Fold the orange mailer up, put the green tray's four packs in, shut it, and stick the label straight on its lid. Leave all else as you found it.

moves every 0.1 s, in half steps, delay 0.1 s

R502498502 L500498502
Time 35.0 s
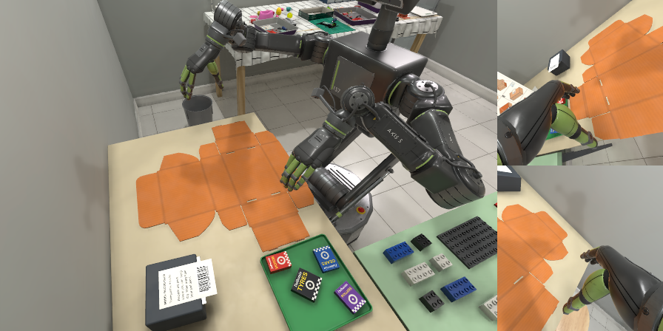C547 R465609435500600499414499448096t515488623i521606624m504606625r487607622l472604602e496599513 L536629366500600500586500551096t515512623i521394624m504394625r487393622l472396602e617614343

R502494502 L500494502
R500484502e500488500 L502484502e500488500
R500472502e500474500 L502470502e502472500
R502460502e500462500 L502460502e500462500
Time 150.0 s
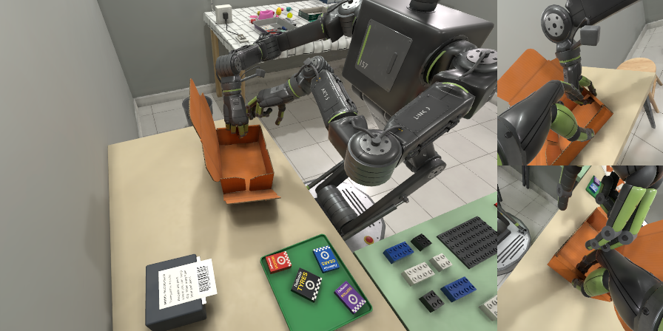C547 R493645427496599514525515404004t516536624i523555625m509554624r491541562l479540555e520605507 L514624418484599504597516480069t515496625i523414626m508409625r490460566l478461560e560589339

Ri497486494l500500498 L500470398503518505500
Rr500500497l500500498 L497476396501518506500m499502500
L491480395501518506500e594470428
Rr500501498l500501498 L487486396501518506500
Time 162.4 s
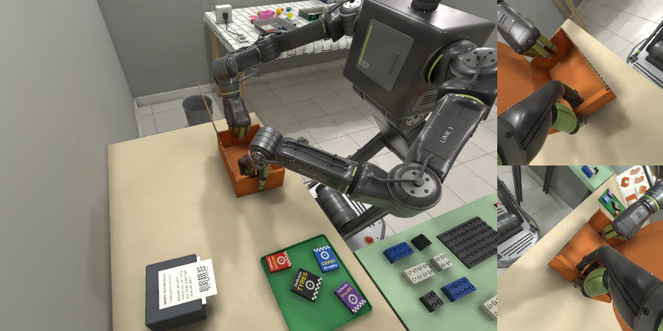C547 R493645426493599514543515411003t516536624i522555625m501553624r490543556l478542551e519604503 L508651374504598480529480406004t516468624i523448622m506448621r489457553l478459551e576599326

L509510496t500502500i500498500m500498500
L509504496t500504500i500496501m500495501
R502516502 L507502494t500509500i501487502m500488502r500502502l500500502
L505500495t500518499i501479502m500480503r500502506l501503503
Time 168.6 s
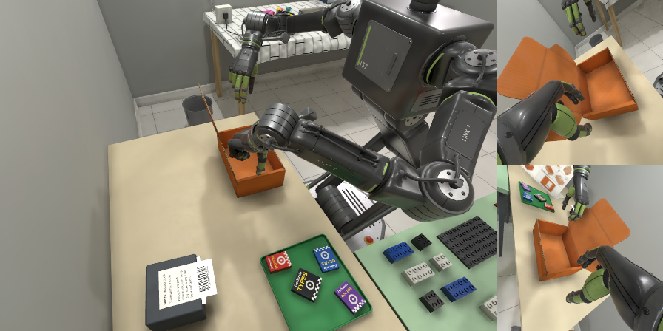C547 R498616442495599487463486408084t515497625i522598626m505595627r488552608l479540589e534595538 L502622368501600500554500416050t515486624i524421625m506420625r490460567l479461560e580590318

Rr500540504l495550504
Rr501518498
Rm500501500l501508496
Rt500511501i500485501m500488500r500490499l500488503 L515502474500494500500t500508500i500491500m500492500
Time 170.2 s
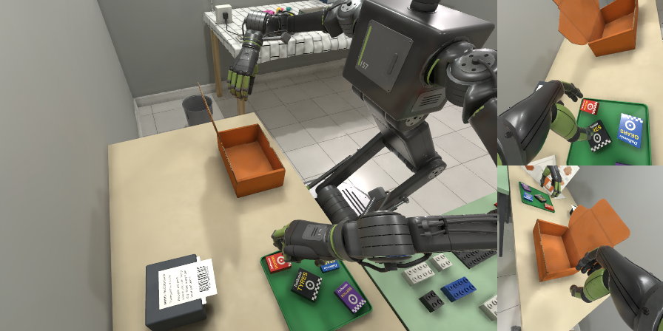C547 R498616442495599487463486408033t515522625i521570626m504570626r488571622l473572609e534595538 L529636310500600501587500450066t515494624i524412625m506412625r490460567l479461560e623585304

Rt500500501 L515528474
Rt500498500
Ri500501500
hold
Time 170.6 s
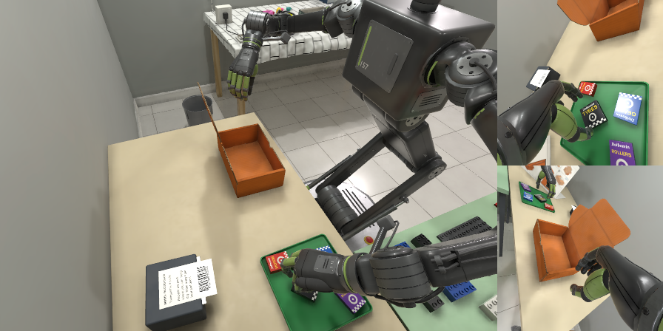C547 R498616441495599487463486408030t515524624i521569625m504569626r488570622l473572609e534595538 L533644302500600501589500454066t515494624i524412625m506412625r490460567l479461560e626586304

hold
Rt500500501
hold
L499496504
hold
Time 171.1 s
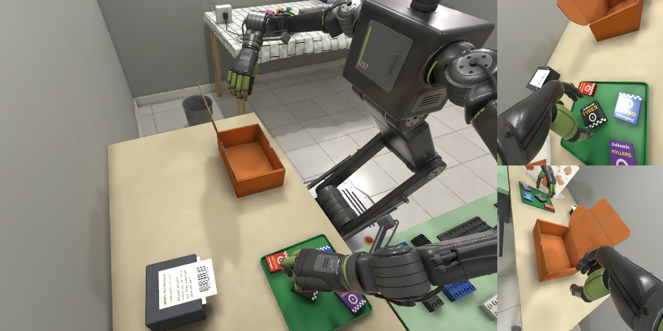C547 R498616441495599487463486408030t515524625i521569625m504569626r488570622l473572609e534595538 L533644302500600501589500454066t515494624i524412625m506412625r490460567l479461560e626586304

hold
hold
L502522500
L502542500500498500500
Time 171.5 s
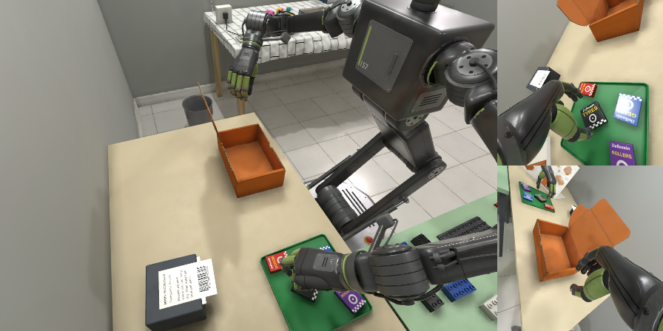C547 R498616442495599487463486408030t515524625i521569625m504569626r488570622l473572609e534595538 L533646302500600501589500454066t515494624i524412625m506412625r490460567l479461560e625587304

L502542502
L500530502
L500524502
L502520502
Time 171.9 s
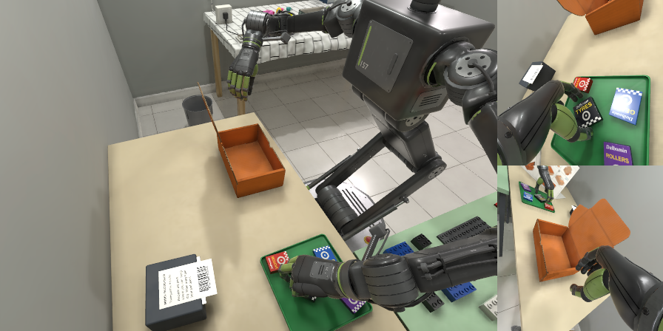C547 R498616441495599487463486408030t515524625i521569625m504569626r488570622l473572609e534595538 L533654303500600501589500455066t515494624i524412625m506412625r490460567l479461560e624590305

L502512502
L502504502
Lm500499501
hold
Lt500493501i500505500m500505501
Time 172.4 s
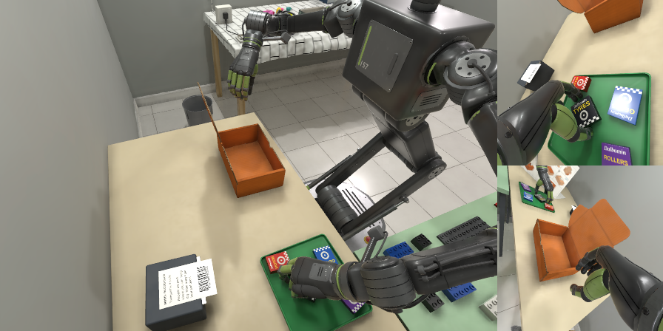C547 R498616442495599487463486408030t515524625i521569625m504569626r488570622l473572609e534595538 L533655303499600501589501455066t515494624i524413625m506413625r490460567l479461560e624591305

Lt500493500
L502504502i500505500m500505500
Lt500496500i500505500m500505500
Lt500496500i500505500m500505500
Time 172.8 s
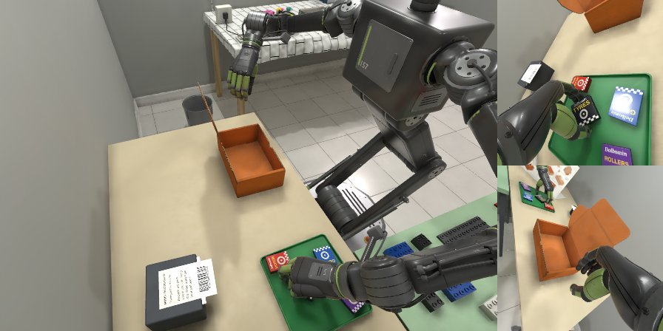C547 R498616442495599487463486408030t515524625i521569625m504569626r488570622l473572609e534595538 L532655303499600501589501455056t515489624i524418625m506416625r490460567l479461560e624591305

Li500505500m500505500
Lt500501500i500499500m500505500
Lt500499500i500501500m501500500
Lt500493500i500503500m500502500r500500498l500500499
Lt501487499i499506499m500504499r500500497l501500497
Lt501484498i499508499m500506499r500500497
Lr500500497l501499497
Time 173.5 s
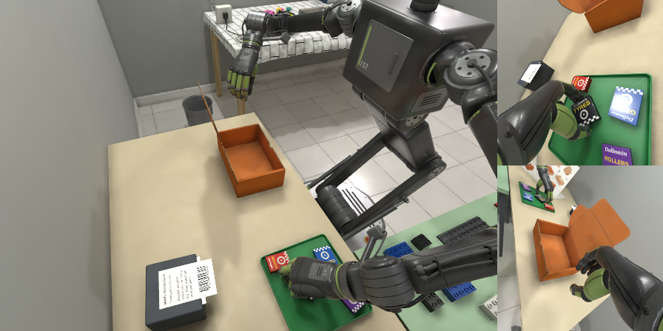C547 R498616442495599487463486408030t515524625i521569625m504569626r488570622l473572609e534595538 L532655303500600501589501455052t515488624i524420625m506420625r490460565l479461558e624591305

Lt501484498i500508499m500507499r500500497
Lr500500497l500500498
Lr500500497l500500498
hold
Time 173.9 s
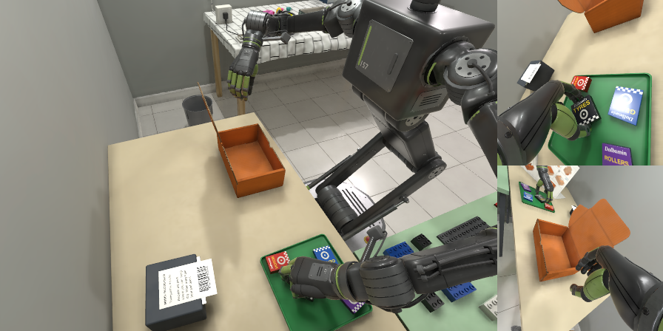C547 R498616442495599487463486408030t515524625i521569625m504569626r488570622l473572609e534595538 L532655303500600501589500455051t515487624i524421625m506420625r491460560l479460555e624591305

L501496504r500499497l500499498
L498456517500498498500
L489412535500494500500
L479402562498486500500r499499499l500499498
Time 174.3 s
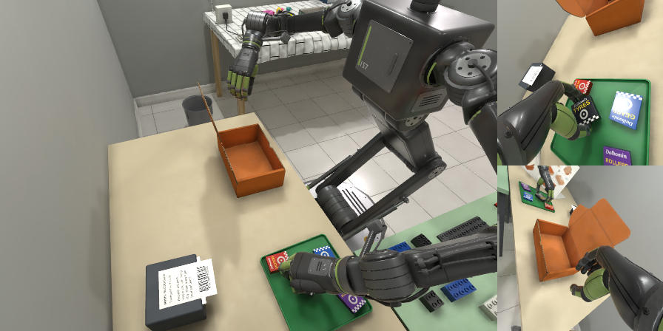C547 R498616441495599487463486408030t515524625i521569625m504569626r488570622l473572609e534595538 L532649305501600501590500456051t515487624i524421625m507420625r491459558l479459553e624590305

L471420589498478500500
L464442604500474500500
L459458612502472500500r500499499e459502501
L458470616502472500500
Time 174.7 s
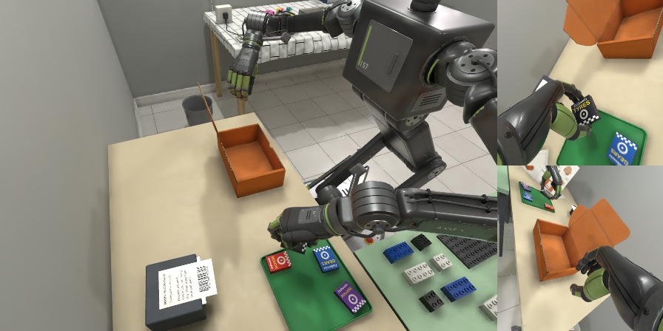C547 R498616442495599487463486408030t515524625i521569625m504569626r488570622l473572609e534595538 L524633327501600500596499474051t515487624i524421625m507420625r490458557l478458551e620586304

L458476616500472502500
L459484618500472502500
L459490618500472500500
L459494618500472500500
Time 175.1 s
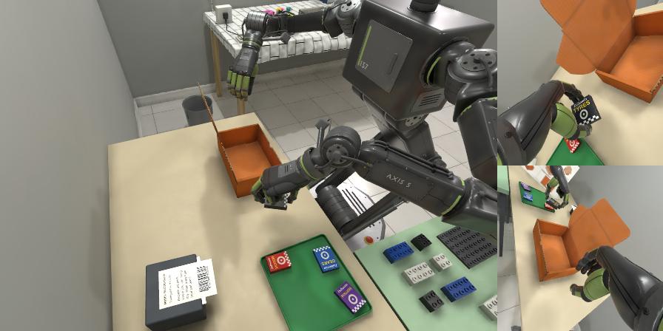C547 R498616442495599487463486408030t515524625i521569625m504569626r488570622l473572609e534595538 L515630352501600500600499494051t515487624i524421625m507420625r490458556l478458551e603592308

L459494618500472502500
L459496618500472502500e388524566
L461498617500472500500e386518579
L463498617500474500500e393516591
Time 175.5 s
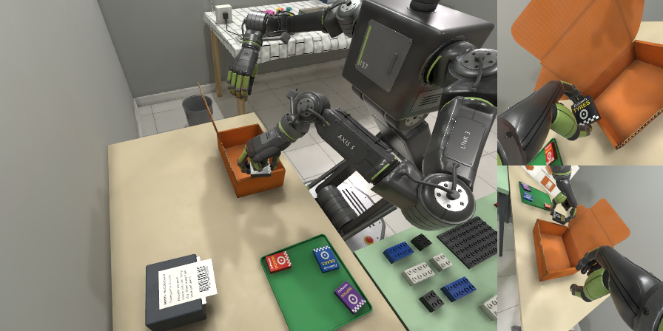C547 R498616442495599487463486408030t515524625i521569625m504569626r488570622l473572609e534595538 L507629374500600500599500512051t515487624i524421625m507420625r490458556l478458551e585597318

L465506617500474500500e403516600
L467528608500478500500e424520599
L472556594500486500500e450530589
L481586564500492502500e481540564
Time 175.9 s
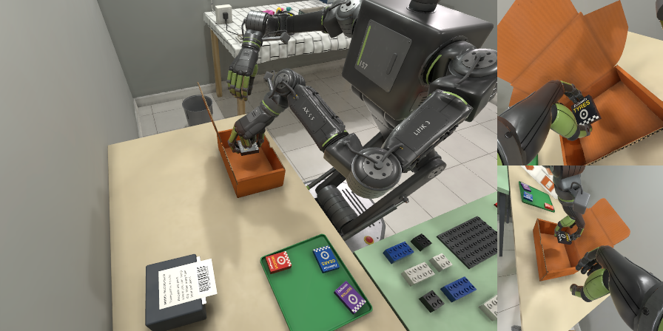C547 R498616442495599487463486408030t515524625i521569625m504569626r488570622l473572609e534595538 L499634398501600500596499529051t515487624i524421625m507420625r490458556l478458551e565601339

L491602535
L499580513
L502546502
L503528497
